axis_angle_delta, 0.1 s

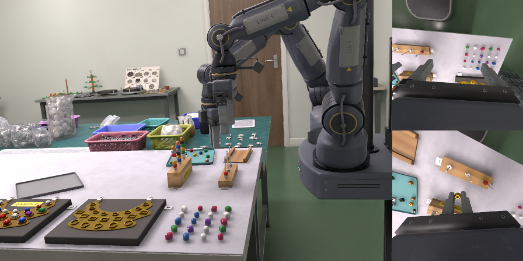R 443 91 969, 0 0 -100, -46 89 0, 14. L 363 331 1079, 0 0 -100, 0 100 0, 110. Base. Camera 208 1390 1297, 22 -95 -21, -98 -20 -8

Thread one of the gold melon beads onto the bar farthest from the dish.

right position: -2.3 4.5 0.5; rotation: -0.16 0.13 0.98 0.7; gripper: 0.0
left position: 0.0 0.0 0.0; rotation: 0.55 -0.83 -0.06 0.1
base: 0.0 0.0 0.0
